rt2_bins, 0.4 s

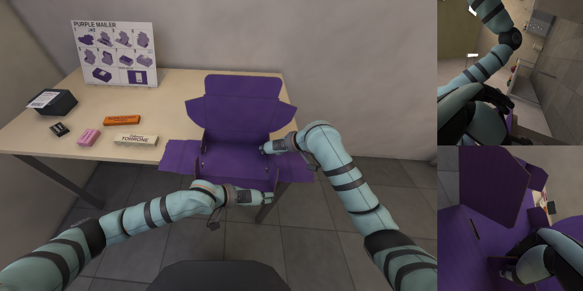R 520 -180 833, 45 -5 -89, 5 100 -3, 0, tips 12 35 104, 17 44 105, 4 44 105. L 355 -130 817, 35 -50 -79, 14 86 -48, 49, tips 13 -8 105, 18 -70 105, 5 -69 105. Base. Head 0 42. Camera 157 0 1328, 62 0 -78, 0 -100 0

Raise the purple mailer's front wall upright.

0 128 128 128 128 128 128 255 128 128 128 128 128 128 128 128 128 159 125 147 128 128 128 95 128 128 128 128 128 128 127 127 128 128 128 128 128 128
